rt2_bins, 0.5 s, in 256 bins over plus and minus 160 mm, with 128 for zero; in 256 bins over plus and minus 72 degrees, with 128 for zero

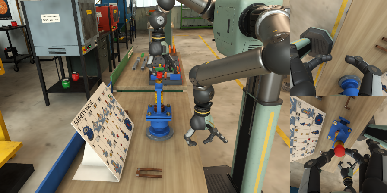R 456 75 1116, 1 1 -100, -94 -35 -1, 22, tips 0 -18 143, 23 78 145, 0 22 145, -23 79 145. L 322 323 875, 0 0 -100, 99 16 0, 30, tips 0 25 129, 23 -102 129, 0 -23 131, -23 -102 129. Base. Camera 586 1059 1434, -6 -91 -40, -100 8 -4

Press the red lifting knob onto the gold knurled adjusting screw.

0 128 128 123 128 128 128 239 128 128 128 128 128 128 128 128 128 128 128 128 128 128 128 128 128 128 194 128 128 128 128 128 128 128 128 128 128 128 128 128 128 128
